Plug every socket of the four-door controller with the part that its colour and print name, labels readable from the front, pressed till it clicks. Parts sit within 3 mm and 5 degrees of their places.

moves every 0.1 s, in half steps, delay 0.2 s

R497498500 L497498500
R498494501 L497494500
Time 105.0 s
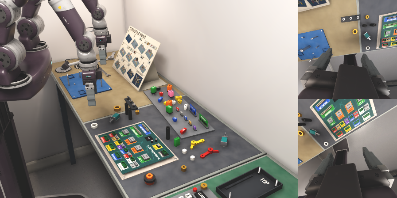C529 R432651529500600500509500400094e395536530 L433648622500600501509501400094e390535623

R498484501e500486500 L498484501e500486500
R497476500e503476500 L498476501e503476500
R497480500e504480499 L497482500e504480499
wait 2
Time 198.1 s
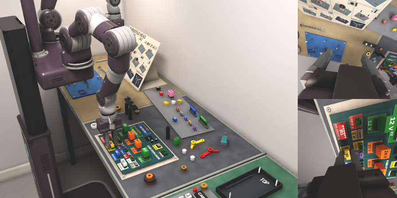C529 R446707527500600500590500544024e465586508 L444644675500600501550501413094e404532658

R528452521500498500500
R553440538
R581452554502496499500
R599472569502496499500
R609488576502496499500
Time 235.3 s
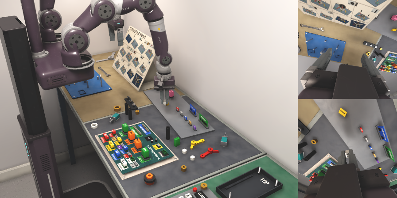C529 R504691584501600501599499484013e483568581 L444644675500600500550501413094e402534657

R439498371498614501500
R439498371498614501500e476496391 Le500498500
R439498371500614500500e457500390 Le501498502
R437500375500612500500e454502392 Le503498500
R434502375498614501500
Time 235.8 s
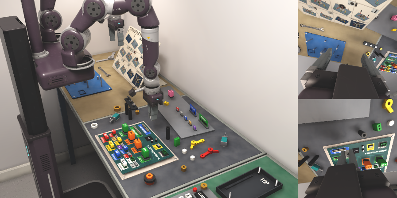C529 R489691549500600500535500406013e481565554 L444644675500600500550501413094e403534657

R436504378498612501500
R437510382498614501500
R441518387498610501500
R450540413498588501500
R464556439498566501500
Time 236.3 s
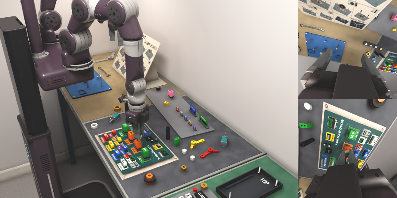C529 R474691516500600501435501424013e467565525 L444644675500600500550501413094e403533657

R480550470497538500500
R493534490497514500500
R497518500
hold
hold
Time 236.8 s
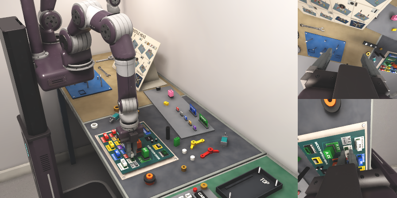C529 R468703505500600500410500456013e462577511 L444644675500600501550501413094e403533657

hold
hold
hold
R498498504
hold
hold
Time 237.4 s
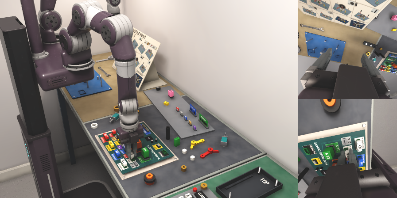C529 R468703505500600500410500456013e462578511 L444644675500600501550501413094e403533657

hold
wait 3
R500500500
R503500500
R501502502
R500504500
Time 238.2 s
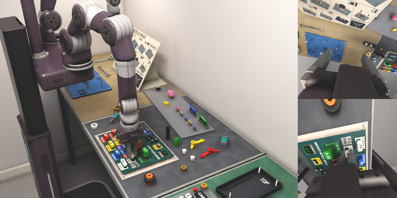C529 R468704505500600500410500456013e463578512 L444644675500600501550501413094e403533657

R497506500
R497506500
R498506501
R498508501
hold
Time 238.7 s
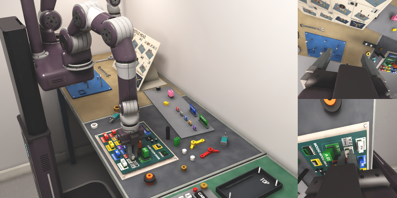C529 R469705505500600500410500456013e463579511 L444644675500600501550501413094e403533657

hold
hold
R496504501
R494502502
R494502499
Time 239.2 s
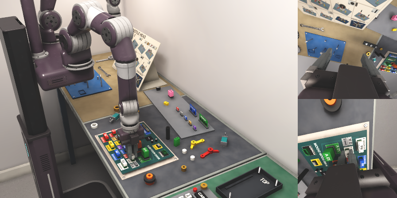C529 R469705505500600500410500456013e463579512 L444644675500600501550501413094e403533657

R496502498
R499502498
R502504499
R501504502
R501504504
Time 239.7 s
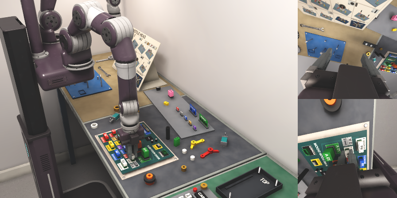C529 R469705505500600500410500456013e463579511 L444644675500600501550501413094e403533657

R497504502
R497502500
hold
hold
hold
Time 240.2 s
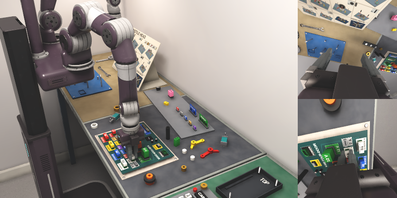C529 R469706505500600500410500456013e463580512 L444644675500600501550501413094e403533657

hold
R498504501
R498510501
R498516501
R498520501
R498520501
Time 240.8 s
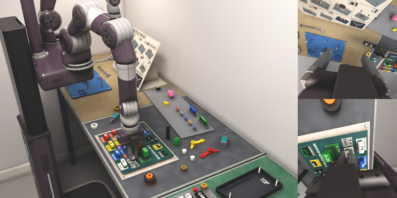C529 R469706505500600500410500456013e463581512 L444644675500600501550501413094e403533657

hold
R498512501
R498504501
R498498501
R497494500
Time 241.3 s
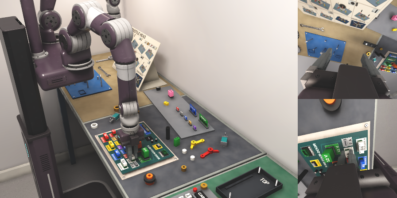C529 R469706505500600500410500456013e463581512 L444644675500600501550501413094e403534657

hold
hold
hold
hold
R498496501498500501511
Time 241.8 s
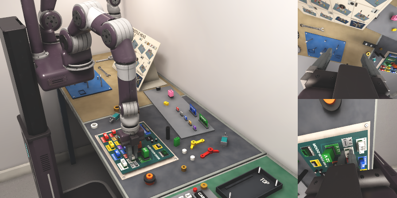C529 R469706505500600501410500456013e463581512 L444644675500600501550501413094e403533657

R498498501
R495500504500500500500
R497498502
R497484502
R497474502
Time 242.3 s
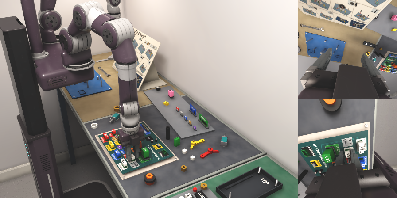C529 R469706505500600500410500456024e463581512 L444644675500600501550501413094e403533657

R498480501
hold
hold
hold
R498498501
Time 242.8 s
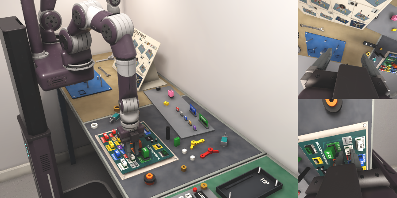C529 R469703505500600500410500456024e463577512 L444644675500600501550501413094e403533657

Re495500504
Re492502506
Re490502507
R498498501e489502508
Re488502511
R503482510502500499504
R509454526502498499500
